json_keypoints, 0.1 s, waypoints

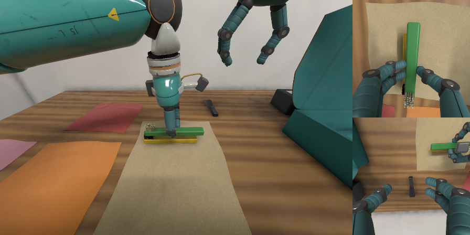R 500 -152 1027, 16 0 -99, -1 100 0, 63, tips 0 -46 145, 12 34 147, -12 34 147. L 445 9 862, 9 -8 -99, -100 -1 -9, 17, tips 0 17 146, 12 -17 146, -12 -17 146. Base. Head 0 33. Camera 197 0 1058, 84 0 -55, 0 -100 0
{"right": {"points": [481.1, -152.6, 1145.1, 500.5, -194.1, 1026.6, 499.8, -110.8, 1026.6], "thumb": [0.0, -45.9, 145.5], "index": [11.5, 34.5, 146.5], "middle": [-11.5, 34.5, 146.5]}, "left": {"points": [433.9, 18.5, 981.4, 426.2, 8.8, 860.6, 463.1, 9.2, 863.9], "thumb": [0.0, 17.1, 145.9], "index": [11.5, -17.1, 146.0], "middle": [-11.5, -17.1, 146.1]}, "base": [0.0, 0.0, 0.000], "head": [0.001, 0.578]}

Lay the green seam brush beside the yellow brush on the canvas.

{"right": {"points": [511.3, -153.5, 1111.6, 533.7, -190.0, 993.7, 533.1, -116.7, 993.7], "thumb": [0.0, -36.9, 145.5], "index": [11.5, 32.1, 146.5], "middle": [-11.5, 32.1, 146.5]}, "left": {"points": [427.4, 21.9, 972.6, 426.2, 13.8, 852.3, 448.9, 14.1, 854.2], "thumb": [0.0, 4.5, 141.4], "index": [11.5, -6.7, 142.3], "middle": [-11.5, -6.7, 142.5]}, "base": [0.1, 0.0, -0.001], "head": [0.003, 0.577]}
